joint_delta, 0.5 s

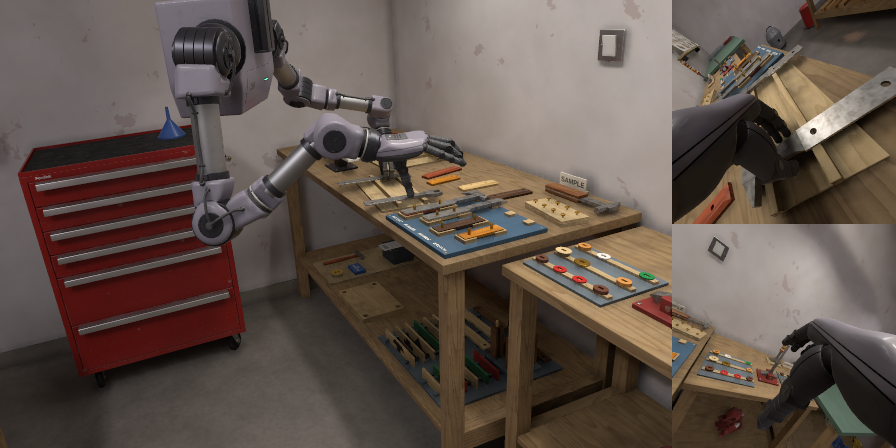R joints -5 12 136 18 -59 3, 494 -250 276, 53 18 -83, 82 13 56, 96, tips 15 -12 123, 26 105 124, 5 106 125, -16 106 122, -40 102 103. L joints -4 57 70 98 -77 -96, 331 565 32, 0 0 -100, -35 94 0, 35, tips 15 -22 124, 23 -72 125, 5 -72 125, -11 -40 66, -27 -38 59. Torso joints 600. Base. Camera 485 -1336 606, -17 92 -36, 99 15 -8

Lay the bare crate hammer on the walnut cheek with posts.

L500500501500500501477t500487500i499513500m500512500r500500500l500500500
